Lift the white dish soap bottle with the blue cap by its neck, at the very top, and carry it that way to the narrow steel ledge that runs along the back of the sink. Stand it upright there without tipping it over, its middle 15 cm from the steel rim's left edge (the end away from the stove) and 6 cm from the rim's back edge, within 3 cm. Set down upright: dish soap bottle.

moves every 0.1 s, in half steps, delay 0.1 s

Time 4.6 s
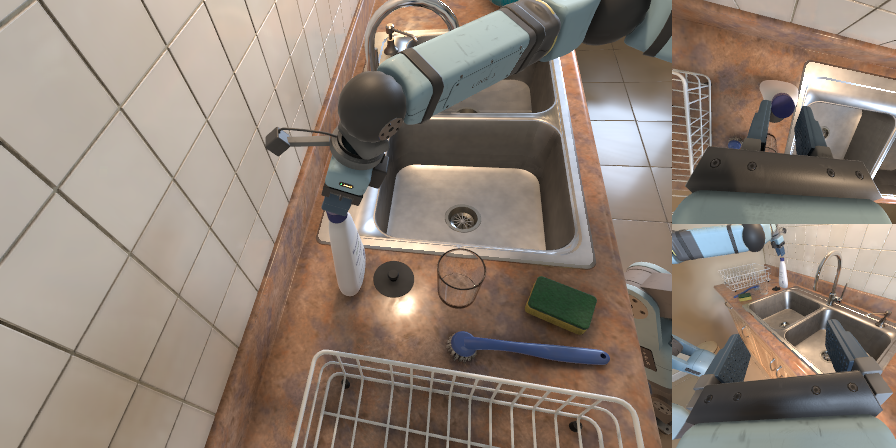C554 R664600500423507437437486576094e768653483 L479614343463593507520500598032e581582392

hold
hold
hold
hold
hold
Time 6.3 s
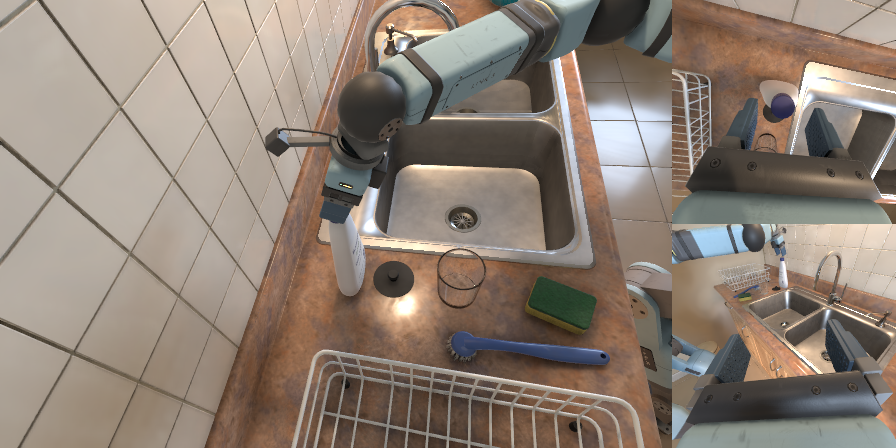C554 R664600500423507437437486576094e768653483 L479615343463593507520500598060e581583392

L501544497
L497536499
L496524500
L496510500
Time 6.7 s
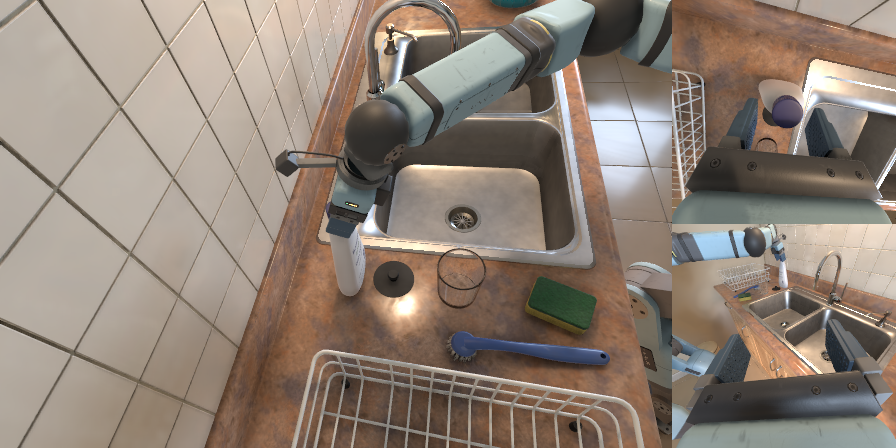C554 R664600500423507437437486576094e768653483 L479624342463593507520500598060e581587392

hold
hold
L500500500500500500460
L500500500500500500460
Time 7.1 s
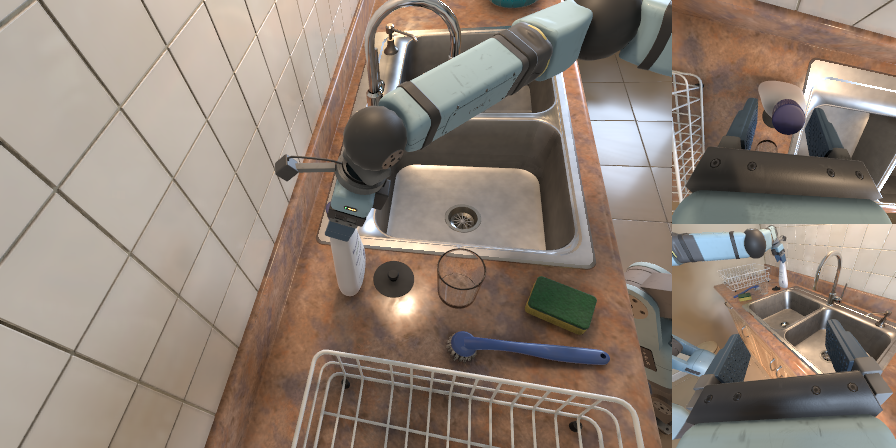C554 R664600500423507437437486576094e768653483 L479625342463593507520500598060e581588392

L500500500500500500460
L500500500500500500460
L500500500500500500490
L500500500500500500490
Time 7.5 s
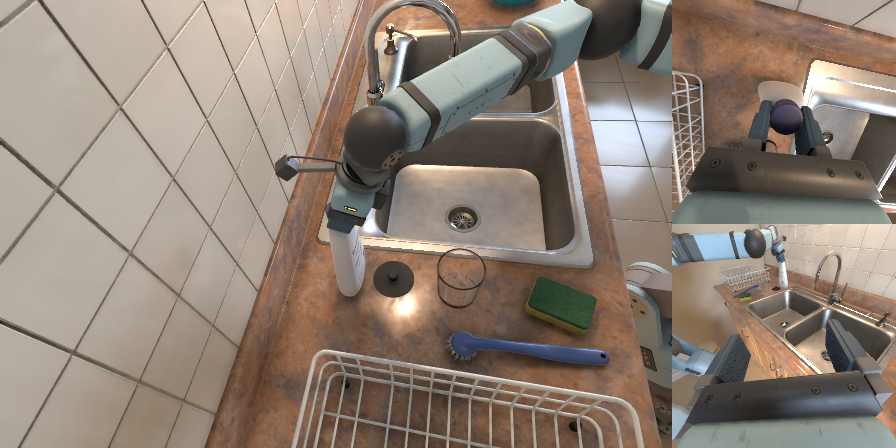C554 R664600500423507437437486576094e768653483 L479625342463593507520500598031e581588392

L500498500500500500490
L500490500
L500478500
L502462499
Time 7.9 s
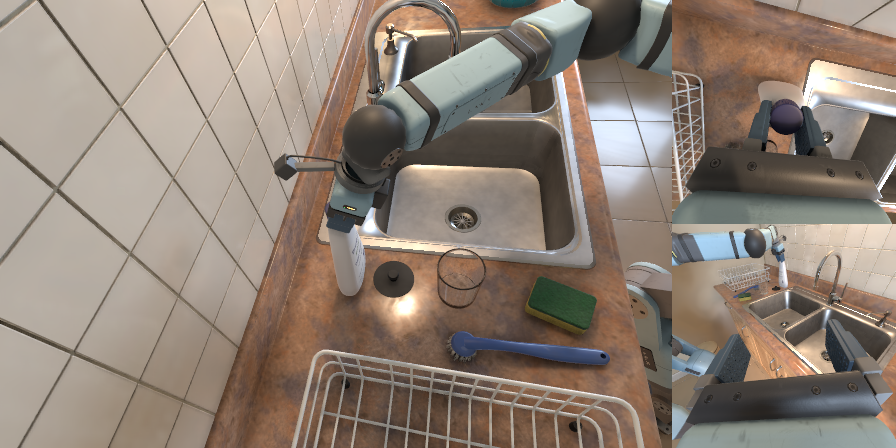C554 R663600500423507437437486576094e768653483 L479624342463593507520500598031e581588392

L502450499
L502454499
L501464502
L500480500
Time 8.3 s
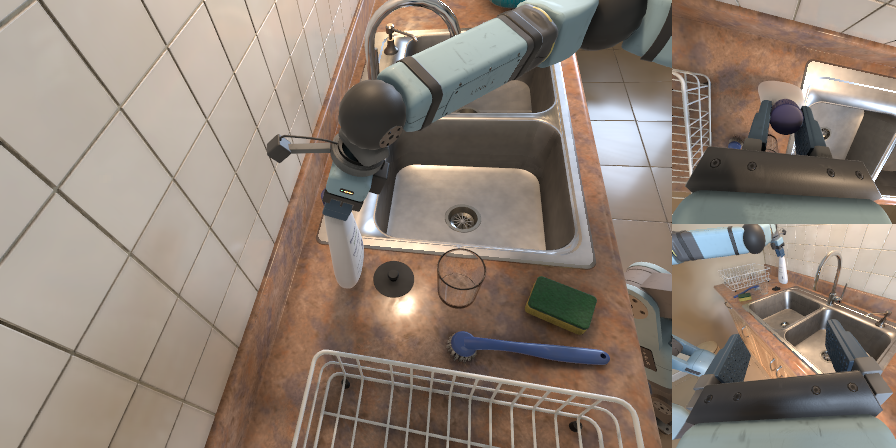C554 R664600500423507437437486576094e768653483 L479616342463593507520500598031e580584391

L500492500
hold
hold
L502496504
L502494516e505492507
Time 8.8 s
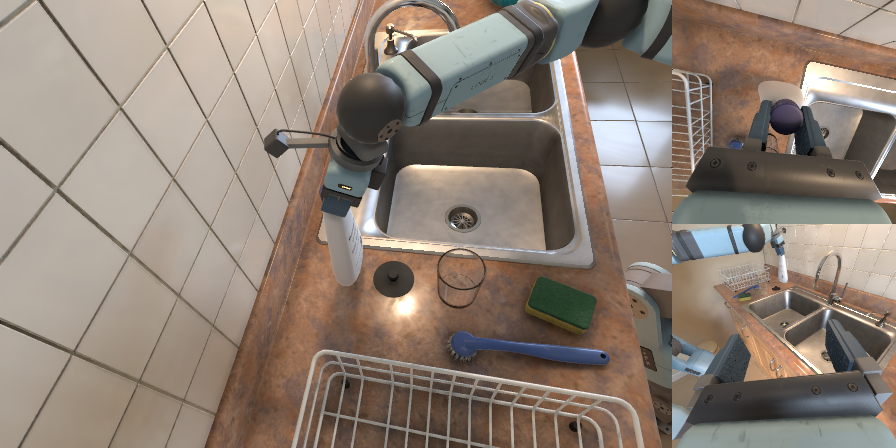C554 R663600500423507437437486576094e768653483 L479614342463593507520500598031e580583391

L501492534e512492514
L504488555e517496521
L504488568e522498526
L506490582e528498531
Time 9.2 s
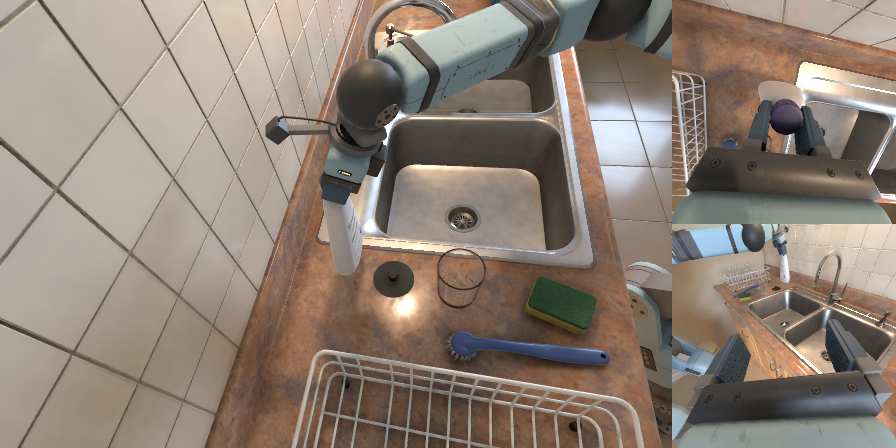C554 R663600500423507437437486576094e768653483 L479613349463593507520500598031e583582394

L506490593
L509492600
L511496604
L513502603
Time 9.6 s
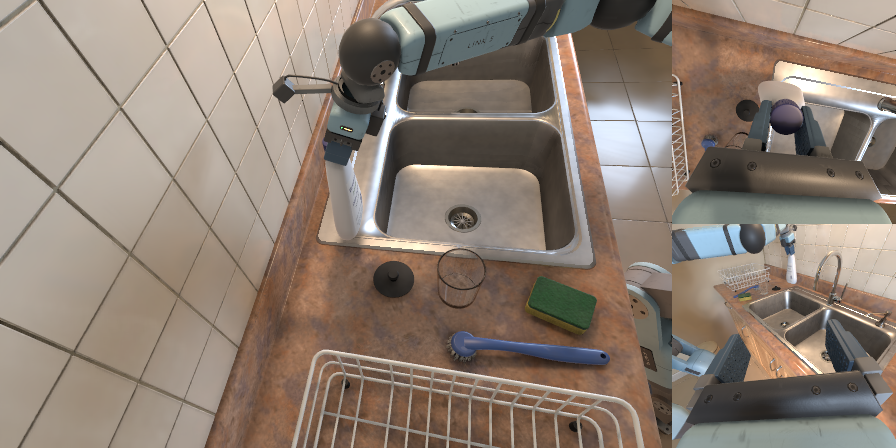C554 R663600500423507437437486576094e769653483 L480612369463593507520500598031e590582401

L511508599
L512520586
L511534567
L507542543e514516512
